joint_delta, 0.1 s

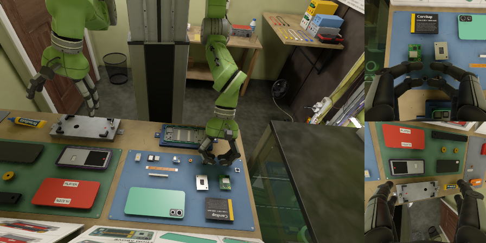R joints -1 -63 95 84 101 146 -146, 355 -276 202, 6 -33 -94, -19 -93 31, 126, tips 18 -74 147, 18 74 147, -18 74 147, -18 -74 147. L joints -6 -44 66 71 25 -77 105, 486 141 36, 47 -10 -88, -21 -98 0, 11, tips 18 15 130, 18 -11 129, -18 -11 129, -18 11 129. Torso joints 773. Base. Camera 797 -47 550, -69 15 -71, 14 99 7

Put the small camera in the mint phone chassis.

R500500500501500500500500t500500500i500500500m500500500r500500500 L500502495498498506497502t500499500i500497501m500497501r500503501 B500500500
